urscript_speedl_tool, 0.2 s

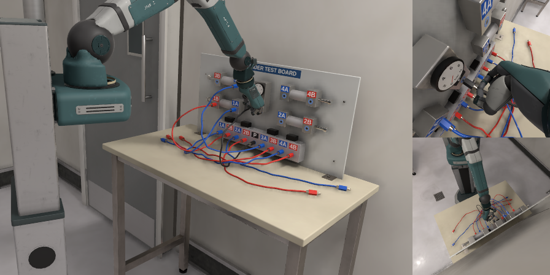R 191 356 1471, -12 71 70, 67 57 -47, 0, tips 18 36 107, 19 50 108, 7 45 63. Base. Camera 1396, 2 31 95, 100 -5 0

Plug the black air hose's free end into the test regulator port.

speedl(in_tool([0.023, 0.006, 0.011, 0.00, 0.00, 0.00]), a=5)
rq_move(255)
set_thumb([0.000, 0.000, 0.000])
set_index([0.000, 0.000, 0.000])
set_middle([0.000, 0.000, 0.000])
set_base([-0.002, 0.000, 0.00])
